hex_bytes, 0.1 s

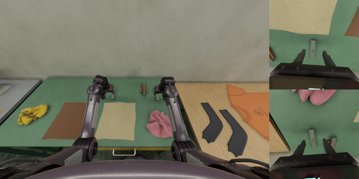R 202 586 463, -1 95 31, -100 0 -4, 60. L -210 586 472, 0 95 31, -100 0 0, 60. Base. Head 0 49. Camera 1573, 0 75 66, 100 0 0

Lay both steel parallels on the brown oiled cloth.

81A80085C80080080073881C7FB857800800800752800800800800800
